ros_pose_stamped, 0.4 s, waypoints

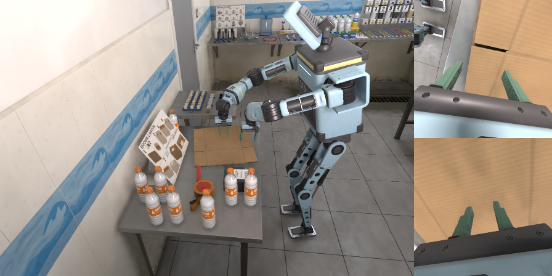R 557 -134 54, 0 0 -100, -100 -1 0, 40. L 405 -47 47, 10 1 -99, 99 2 10, 80. Base. Camera 654 1379 1044, 1 -83 -56, -100 3 -7
right_pose: {position: {x: 0.5571, y: -0.1342, z: 0.0538}, orientation: {x: -0.710, y: 0.704, z: -0.003, w: 0.000}}
right_gripper: {position: 0.0403}
left_pose: {position: {x: 0.4045, y: -0.0472, z: 0.0469}, orientation: {x: 0.699, y: 0.713, z: 0.041, w: 0.033}}
left_gripper: {position: 0.0800}
base: {forward: 0.0000, left: 0.0000, turn_left: 0.000}

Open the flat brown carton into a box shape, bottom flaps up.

right_pose: {position: {x: 0.5607, y: -0.1341, z: 0.0243}, orientation: {x: -0.712, y: 0.702, z: 0.000, w: 0.003}}
left_pose: {position: {x: 0.4111, y: -0.0481, z: 0.0153}, orientation: {x: 0.703, y: 0.710, z: 0.040, w: 0.030}}
base: {forward: -0.0007, left: 0.0005, turn_left: 0.000}
